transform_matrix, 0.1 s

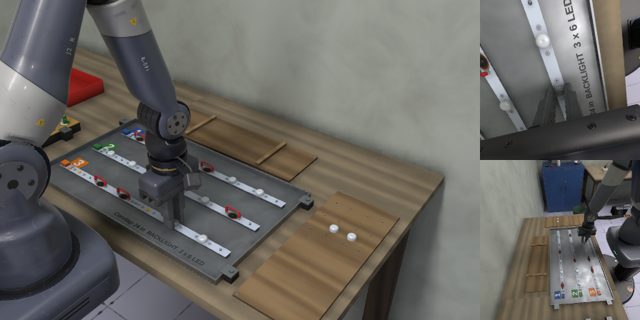R 328 -52 18, 1 0 -100, -100 1 -1, 16. Base. Camera -195 -599 640, 67 50 -55, 60 -80 1
matrix: -0.012 -1.000 0.011 0.328 -1.000 0.012 -0.002 -0.052 0.002 -0.011 -1.000 0.018; gripper: 0.016
base: 0.000 0.000 0.000

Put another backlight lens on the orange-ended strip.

matrix: -0.012 -1.000 0.010 0.328 -1.000 0.012 -0.003 -0.052 0.002 -0.010 -1.000 0.013; gripper: 0.000
